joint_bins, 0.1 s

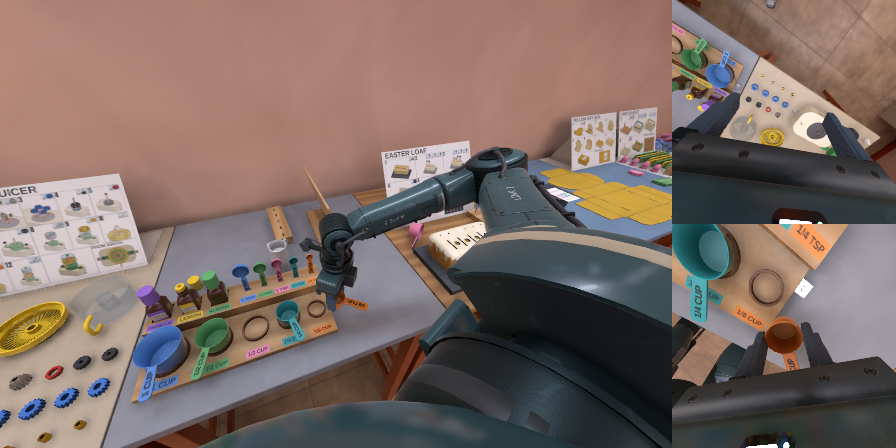R joints 89 65 -112 124 -104 71 33, 350 -265 82, 0 0 -100, 47 -88 0, 44. L joints 127 60 -101 96 -69 110 -142, 420 332 401, -1 0 -100, 0 100 0, 110. Torso joints 487. Base. Head -40 38. Camera 96 -55 568, 61 -50 -61, -64 -77 0

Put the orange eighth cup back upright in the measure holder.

125 122 132 124 129 129 159 80 128 128 128 128 128 128 128 255 128 128 128 128 128 128
